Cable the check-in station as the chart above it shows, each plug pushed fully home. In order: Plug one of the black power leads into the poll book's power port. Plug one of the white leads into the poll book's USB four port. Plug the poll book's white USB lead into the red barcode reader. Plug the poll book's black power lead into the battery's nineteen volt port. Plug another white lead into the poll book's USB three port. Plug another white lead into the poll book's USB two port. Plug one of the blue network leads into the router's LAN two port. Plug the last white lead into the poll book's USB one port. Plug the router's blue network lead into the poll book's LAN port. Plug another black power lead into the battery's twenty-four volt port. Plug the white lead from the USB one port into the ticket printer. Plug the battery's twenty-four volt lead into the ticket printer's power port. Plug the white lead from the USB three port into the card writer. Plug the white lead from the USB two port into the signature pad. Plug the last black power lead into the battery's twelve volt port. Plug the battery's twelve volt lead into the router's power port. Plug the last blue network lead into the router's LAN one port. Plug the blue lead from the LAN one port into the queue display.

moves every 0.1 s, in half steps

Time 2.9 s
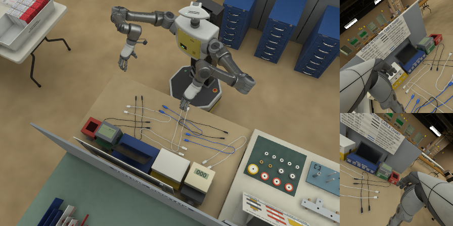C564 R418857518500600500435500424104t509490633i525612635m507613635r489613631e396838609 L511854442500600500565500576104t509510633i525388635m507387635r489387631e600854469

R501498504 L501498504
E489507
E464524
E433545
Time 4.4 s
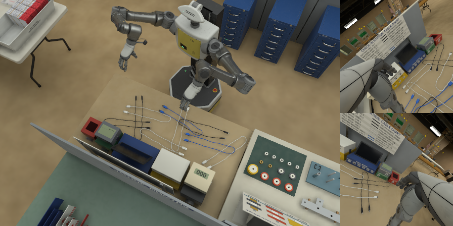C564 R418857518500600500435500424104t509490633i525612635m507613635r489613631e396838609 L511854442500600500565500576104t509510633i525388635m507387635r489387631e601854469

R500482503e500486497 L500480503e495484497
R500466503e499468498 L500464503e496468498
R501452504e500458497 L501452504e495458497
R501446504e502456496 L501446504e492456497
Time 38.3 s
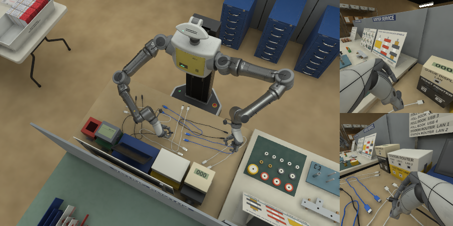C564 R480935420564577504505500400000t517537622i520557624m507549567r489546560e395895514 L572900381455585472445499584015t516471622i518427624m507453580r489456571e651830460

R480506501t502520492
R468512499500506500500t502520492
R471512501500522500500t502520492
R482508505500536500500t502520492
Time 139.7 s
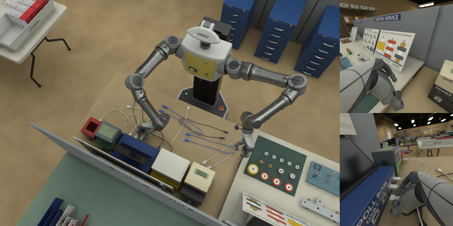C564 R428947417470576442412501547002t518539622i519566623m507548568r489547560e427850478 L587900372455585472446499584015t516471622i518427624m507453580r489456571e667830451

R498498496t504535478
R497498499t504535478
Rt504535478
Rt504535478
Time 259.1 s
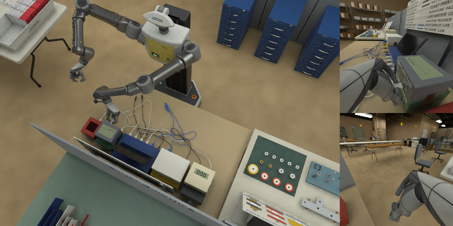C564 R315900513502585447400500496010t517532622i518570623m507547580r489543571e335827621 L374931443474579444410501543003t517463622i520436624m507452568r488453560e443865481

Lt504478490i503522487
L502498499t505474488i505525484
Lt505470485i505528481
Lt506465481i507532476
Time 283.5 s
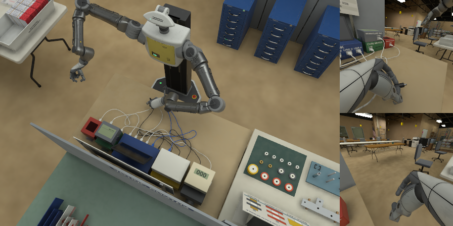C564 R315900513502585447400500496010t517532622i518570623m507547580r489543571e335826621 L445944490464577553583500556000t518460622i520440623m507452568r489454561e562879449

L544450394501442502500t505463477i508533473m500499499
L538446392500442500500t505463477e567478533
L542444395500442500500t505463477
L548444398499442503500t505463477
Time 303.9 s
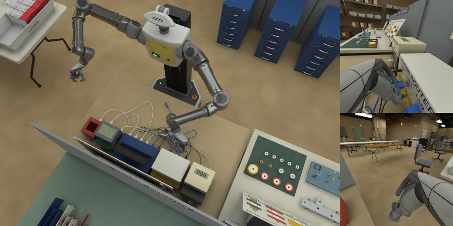C564 R315900512502585447400500496010t517532622i518570623m507547580r489543571e335826621 L493927384471578444410497543002t518462622i519437623m507451567r489453560e563869448

L502498499t501482492
L501498497498500501500t501482492
L500498496t501482492
L498500496t501482492
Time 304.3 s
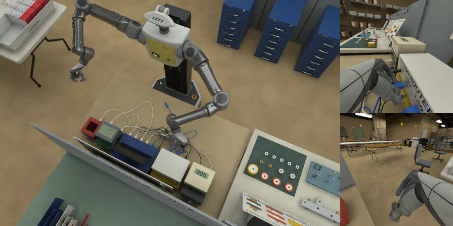C564 R315900512502585447400500496010t517532622i518570623m507547580r489543571e335826621 L493928383471577444410497543002t518462622i519437623m507451567r489453560e563869448

L497500495t501482492
L498498496t501482492
Lt501478490i504522487
Lt502474487i505525484
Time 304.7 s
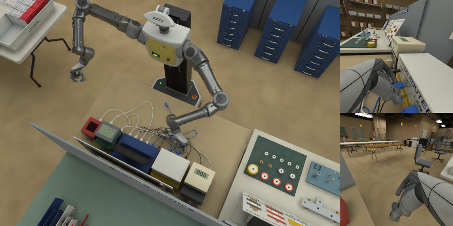C564 R316900512502585447400500496010t517532622i518570623m507547580r489543571e335826621 L493928382471577444410497543001t518462622i520437623m507451567r489453560e563870448

Lt503471485i506528481
Lt504466481i507532476
Lt505462477i508534472
Lt504463477
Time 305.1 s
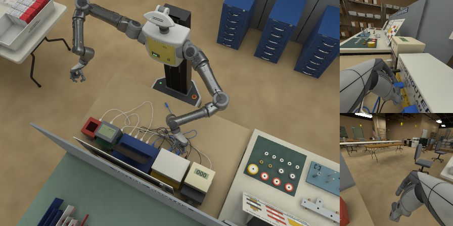C564 R315900512502585447400500496010t517532622i518570623m507547580r489543571e335826621 L492928382471577444410497543001t518461622i519436623m507451567r489453560e563870448

L501500497t505463478
L500500496t504464478
L497500490t504464479
L494500485t504464479
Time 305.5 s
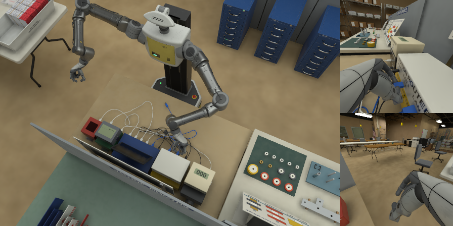C564 R315900513502585447400500496010t517532622i518570623m507547580r489543571e335826621 L492928381471577444410497543001t518460622i519436623m507451567r489453560e562870448

L493500481t504464479
L491498478t504464478
L492500480t504464478
Lt505464478i509535474
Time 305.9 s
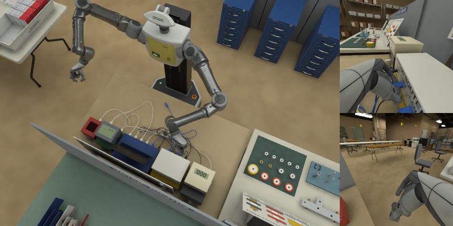C564 R316900513502585447400500496010t517532622i518570623m507547580r489543571e335826621 L491928380471578444410497543001t518460621i519435622m507451567r489453560e561870447

Lt505464478
Lt505464478
L496498488t504470484i507530481
L500498496t501488495i502513494
L504498503t500501500i500500501
L503500505i500499500
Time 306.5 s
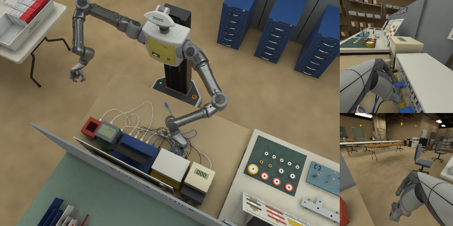C564 R315900512502585447400500496010t517532622i518570623m507547580r489543571e335826621 L491928380471577443410497543002t518461622i519435622m507451567r489453560e561870447

Lt500501500i500499500
Li500499500
L503494505t500502500i500498500
L509474518t499504500i499497500
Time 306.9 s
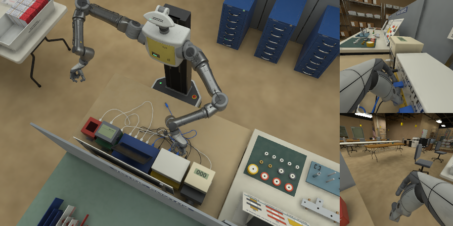C564 R315900512502585447400500496010t517532622i518570623m507547580r489543571e335826621 L491928380471577444410497543005t518463622i518432623m507451567r489453560e561870447

L518448534i500497499
L527438560500506500500t500504500m500501503r500501503
L530446588500512500500i500500501m500502507r500503506
L514472610500524500500t500502500m500502508r500502508
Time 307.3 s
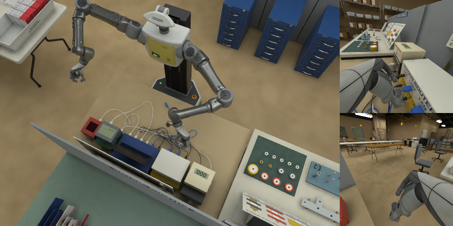C564 R315900512502585447400500496010t517532622i518570623m507547580r489543571e335826621 L496917392468577444412497547010t517467622i518429623m507453571r489455563e571862451

L494502623502536499500t500502501m500500507r500502507
L478524622502548499500m500499505r500500505
L469532618500556500500i500499500m500499504r500500503
L470534611500560500500
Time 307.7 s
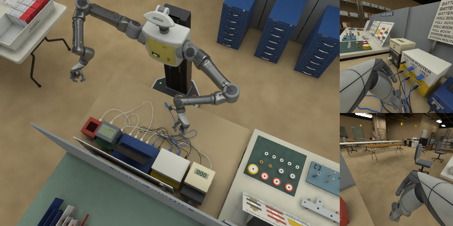C564 R315900512502585447400500496010t517532622i518570623m507547580r489543571e335826621 L491920418453577457431498573012t516469622i518430624m507453579r489456571e580860457

L474532602500562500500
L477528591500564500500
L477524582500564500500
L478522575501562502500
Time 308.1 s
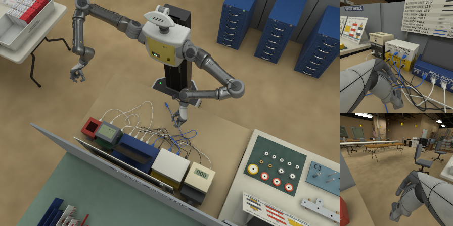C564 R316900512502585447400500496010t517532622i518570623m507547580r489543571e335826621 L485926438439577481470500595012t516469622i518429624m507453580r489456571e588858463

L481524571501564502500
L482524566501564502500
L485526562501564502500e525500527
L487526557501564502500e520506521
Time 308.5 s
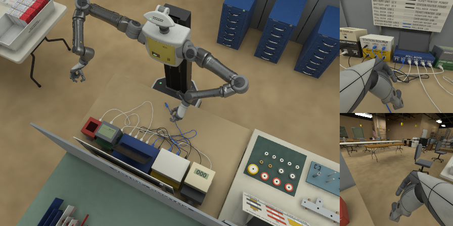C564 R315900512502585447400500496010t517532622i518570623m507547580r489543571e335826621 L480932453437577510515499599012t516469622i518429624m507453580r489456571e594855469

L487526554501564502500e505500506
L488524547501560502500e484488486
L488522542501554502500e465474468
L488520538501550502500
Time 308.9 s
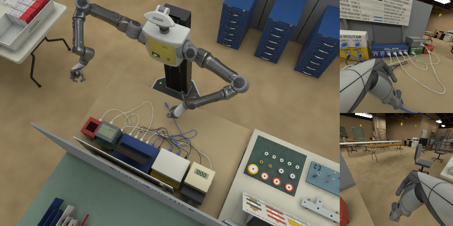C564 R316900512502585447400500496010t517532622i518570623m507547580r489543571e335826621 L478937464447577536555499583012t516469622i518429624m507453580r489456571e592853467

L490518532499546503500
L492518529499542503500
L492520531500542500500
L492520531500546500500
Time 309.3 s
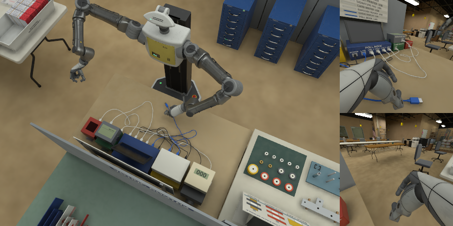C564 R316900512502585447400500496010t517532622i518570623m507547580r489543571e335826621 L476942472460577550578501562012t516469622i518429624m507453580r489456571e575842456

L493522535500542500500
L495526539501526497500
L496522536501512497500
L499512521500506500500
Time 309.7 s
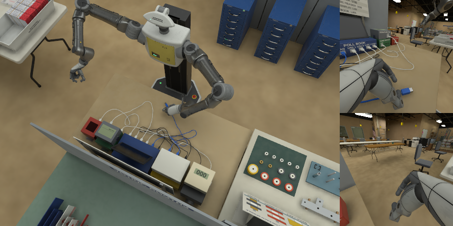C564 R315900512502585447400500496010t517532622i518570623m507547580r489543571e335827621 L475947479471577557589500545012t516469622i518429624m507453580r489456571e563841449

hold
hold
hold
hold
L493516517
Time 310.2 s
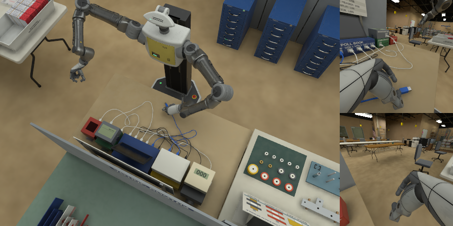C564 R315900512502585447400500496010t517532622i518570623m507547580r489543571e335827621 L475947480472577558590500543012t516469622i518429624m507453580r489456571e562842448

L487532532
L490536528
L496528513500498500500
L501516506
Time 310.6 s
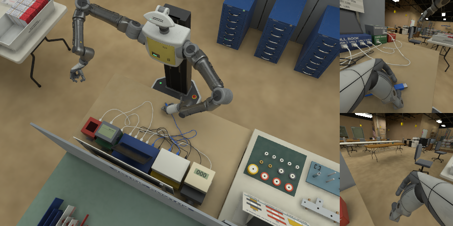C564 R315900512502585447400500496010t517532622i518570623m507547580r489543571e335827621 L473954485472577558590500544012t516469622i518429624m507453580r489456571e563852447

hold
L501500502
hold
Lt500499500i500502500
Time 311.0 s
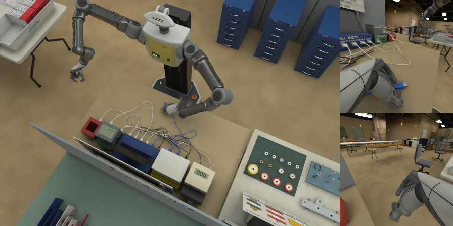C564 R315900512502585447400500496010t517532622i518570623m507547580r489543571e335827621 L473954485472577558590500544012t517469622i518429624m507453580r489456571e563853448

L501502502t501496500i500505500
hold
L502502499t501496500i501505500
Lt501496500i501505500
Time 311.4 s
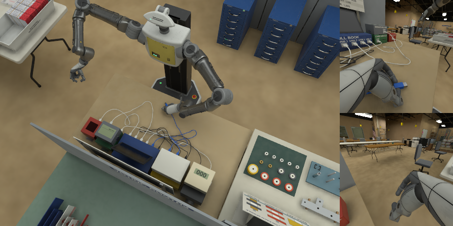C564 R315900512502585447400500496010t517532622i518570623m507547580r489543571e335827621 L473955485472577558590500544005t517464622i519434624m507453580r489456571e563854448

L503502501i500505500
L501502502t500499500i500502499
Lt501494498i501507497m500500498r500500498
Lt501489497i502511495m500500496r500500497
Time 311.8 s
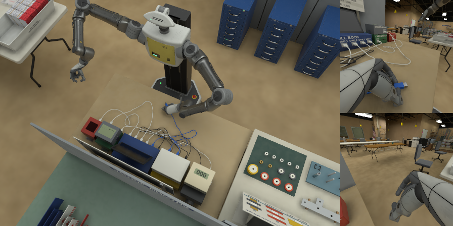C564 R315900512502585447400500496010t517532622i518570623m507547580r489543571e335827621 L473955485472577558590500544003t517464621i519437623m507453579r489456570e563854448

L502498499t502483494i503516492r500500497
L499484494500498500500t503472487i505525483m500500497r500500497
L498464488500492500500t504467483i507530478m500500497r500500497
L501444477500478500500t503472487i505526483m500500497r500500497
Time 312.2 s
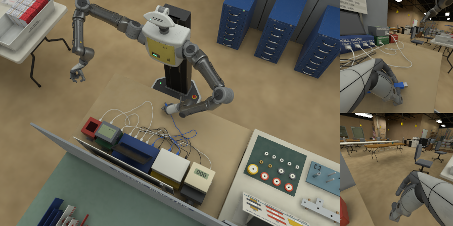C564 R315900512502585447400500496010t517532622i518570623m507547580r489543571e335827621 L472950482469577556588500548001t518462622i519437623m507452574r489456566e565850448

L503432462498464501500t502477490i504521487m500500497r500499497
L509426443499452503500t502482493i503517491m500500497r500499497
L516426426501446502500t502478491i504521488m500500497r500499497
L522430412501442502500t503474488i505524485m500500497r500499497
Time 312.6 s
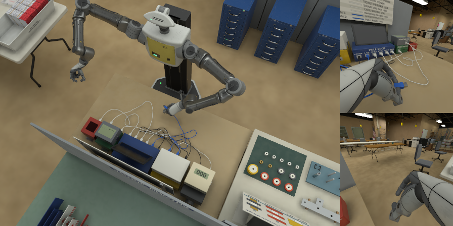C564 R316900512502585447400500496010t517532622i518570623m507547580r489543571e335827621 L473934468452577542565500576001t518462622i519437623m507452570r489455562e584850461

L523434405500440500500t503471485i506527481m500499497
L529438399498438501500t504467483i507530478r500499499
L534440397498440501500t505464479i508533474
L544444398498442501500t505463478i508534473
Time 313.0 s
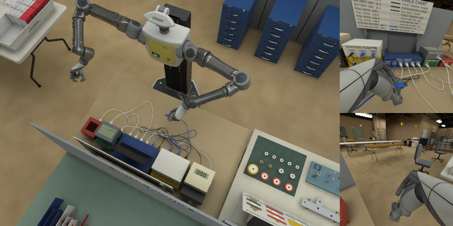C564 R315900512502585447400500496010t517532622i518570623m507547580r489543571e335827621 L479921446439577518527499596001t518462622i519437623m507451568r489454560e595848472

L554446400498442501500t505463478
L563452404498442501500t505464478
L568454406498442501500t504464478i508535472
L574458408498444501500t504464478
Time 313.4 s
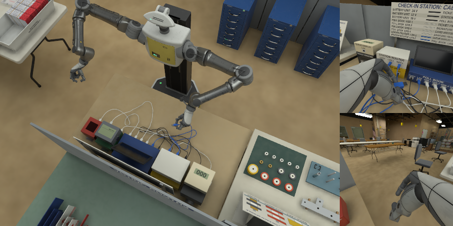C564 R316900512502585447400500496010t517532622i518570623m507547580r489543571e335827621 L493911424436577491485500599001t518461622i519436623m507451568r489454560e598842477

L579464409500448500500t504464478
L584474411500448500500t504465478
L588482414498450501500t504465478e498490501
L593490418497452499500t504465478
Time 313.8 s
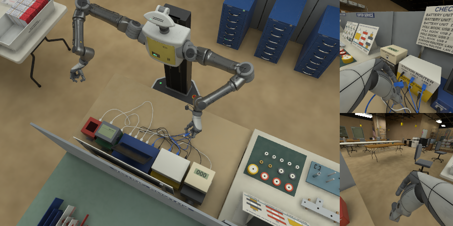C564 R316900512502585447400500496010t517532622i518570623m507547580r489543571e335826621 L511906404443576469451499587001t518460622i519435623m507451568r489454560e599839480

L596496421499452498500t504465479
L596506421499452498500t504465479
L593510418499454498500t504465478
L581520413499458498500t504465478
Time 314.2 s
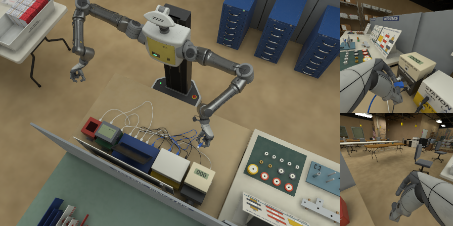C564 R316900512502585447400500496010t517532622i518570623m507547580r489543571e335826621 L532907386457577452425500566001t518460622i519435623m507451568r489454560e599840478

L564530406500460500500t504465478
L540536407500464500500t504465478
L516538413499468498500t504465478
L499536428498480496500t504465478e446548440
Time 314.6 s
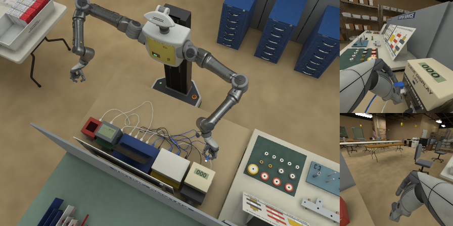C564 R316900512502585447400500496010t517532622i518570623m507547580r489543571e335826621 L539915367470577444411499546001t518460622i519435623m507451568r489454561e592850468

L492532446497490499500t504465478
L494516471497496499500t504465478
L498506492t504465478
Lt504467480i508535474r500499499
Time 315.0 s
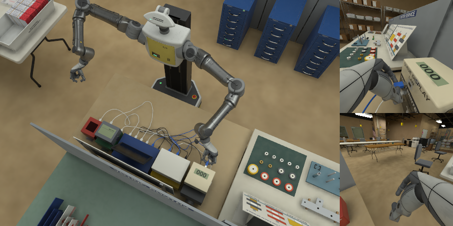C564 R316900512502585447400500496010t517532622i518570623m507547580r489543571e335827621 L539918361472577442410500544001t518460622i519435623m507451568r489454560e587855462

Lt503471484i507532478m500499498
Lt501476488i505527483m500499497r500499498
Lt501481491i505523487r499499498
L500498500t500484493i503519490m500500499r499500499
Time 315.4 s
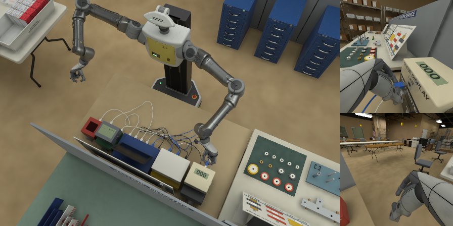C564 R316900512502585447400500496010t517532622i518570623m507547580r489543571e335827621 L539919361472577442410500544002t518461622i519436623m507450565r489453558e586855462

Lt500484492m500500501r500500501
L498498501t500483492m500501502
Lt500483493
Lt501483493i497517491
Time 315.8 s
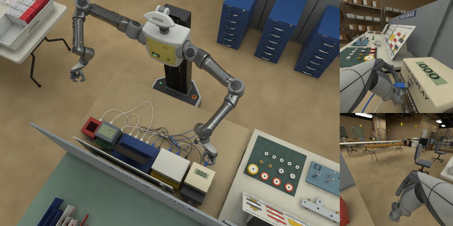C564 R316900512502585447400500496010t517532622i518570623m507547580r489543571e335827621 L538919361472577442410500544001t518462622i525437623m507451567r489453559e586855462

Lt501483493
Lt501483493
Lt501483492i503518490
Lt502482492r500501501
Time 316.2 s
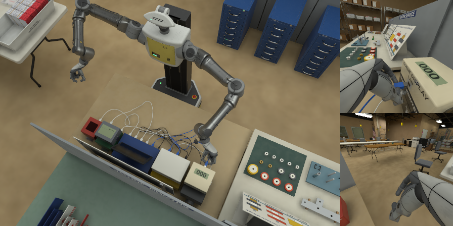C564 R316900512502585447400500496010t517532622i518570623m507547580r489543571e335827621 L538919361472577442410500544002t518462622i520437623m507451567r489453560e586855462

Lt501482492
Lt501483493
Lt502483493
Lt502483493m500500501
Lt502483493
Lt502483493
Lt502483493
Lt502483493
L501496502t502483493
Lt502483493
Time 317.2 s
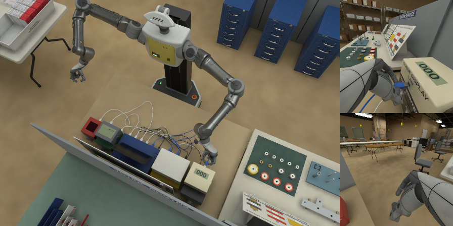C564 R316900512502585447400500496010t517532622i518570623m507547580r489543571e335827621 L538918361472577442410500544001t518462622i520437623m507451568r489454560e586855462

Lt502483493
Lt502483493
Lt502483493
L501498502500498500500t502483493
L499498503506492503500t502483493
L496498502512486505500t502483493
L496496500t502483493
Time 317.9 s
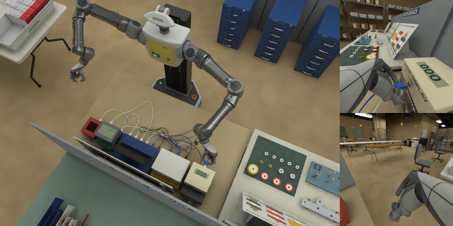C564 R316900512502585447400500496010t517532622i518570623m507547580r489543571e335827621 L538918361473578444408496539001t518462622i520437623m507451568r489454560e584855461

L497498499503496501500t502483493
Lt502483493
Lt502483493
Lt502483493
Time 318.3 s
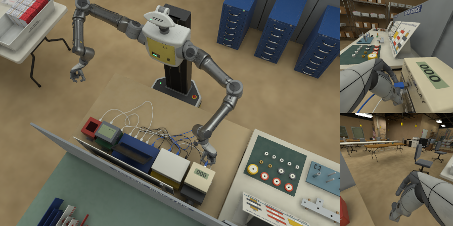C564 R316900512502585447400500496010t517532622i518570623m507547580r489543571e335827621 L538918360474579445407495537001t518462622i520437623m507451568r489454560e584856460

Lt502483493
hold
L500498500
L499498498
L498498496
L496498497
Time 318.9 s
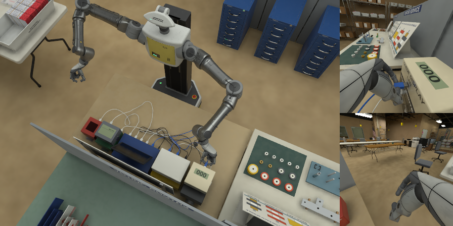C564 R316900512502585447400500496010t517532622i518570623m507547580r489543571e335827621 L538918360474579445407496537001t518462622i520437623m507451568r489454560e583856459

L496498497
L496498497
L498498496
L499498498t503481492i502519489
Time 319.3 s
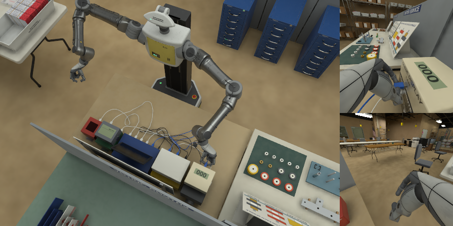C564 R316900512502585447400500496010t517532622i518570623m507547580r489543571e335827621 L537918359474579445407496537001t518462622i520437623m507451568r489454560e582856459

Lt503477489i503523486
Lt504473487i504526483
Lt504469484i505529480
Lt506466481i507531476
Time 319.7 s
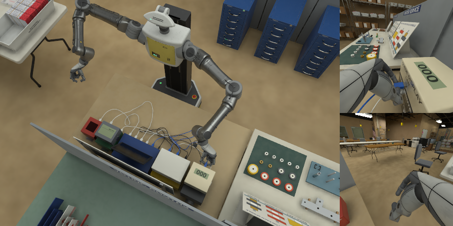C564 R316900512502585447400500496010t517532622i518570623m507547580r489543571e335827621 L537918359474579445407496537001t518462622i519437623m507451568r489454560e582856459

Lt506463478i508534473
Lt506463478
Lt506463478
Lt506463478
L501500497t506463478
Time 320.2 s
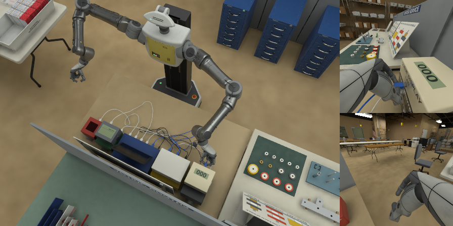C564 R316900512502585447400500496010t517532622i518570623m507547580r489543571e335827621 L537918359474579445407496537001t518462622i519437623m507451568r489454560e582856459

L499500494t506463478
L495500487t506463478
L493500481t506463478
L490498480t506463478
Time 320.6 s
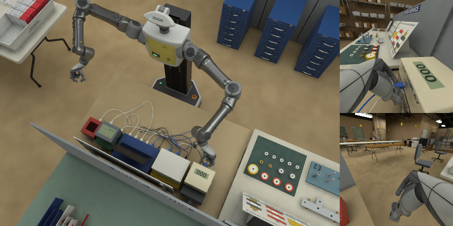C564 R316900512502585447400500496010t517532622i518570623m507547580r489543571e335827621 L536919358474579445407496537001t518462622i519437623m507451568r489454560e581857458

L489498479t506463478
Lt506464478
Lt505464479
L496500488t505464479
Lt505464479
L498500492t502477489i505524486
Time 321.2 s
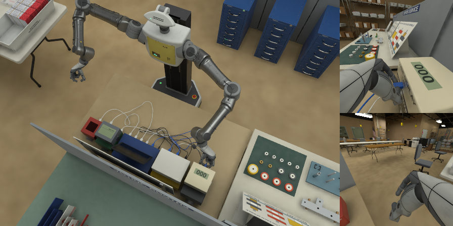C564 R316900513502585447400500496010t517532622i518570623m507547580r489543571e335826621 L535918356474579445407496537001t518461621i519436623m507451568r489454560e580858457

L502498499t500496499i501505499
L504496507501500502500t500501500i500499500
hold
Li500499500
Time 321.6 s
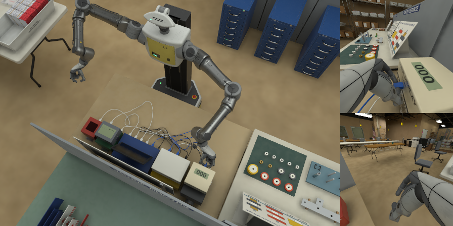C564 R315900512502585447400500496010t517532622i518570623m507547580r489543571e335826621 L536918357473579445407495537004t517463622i519434623m507451568r489454560e581857458

Lt500501500i500499500
L505488509t499504500i499497500
L511466521t499506500i499495500m500501505r500502504
L519446537500502500500m500502508r500501506
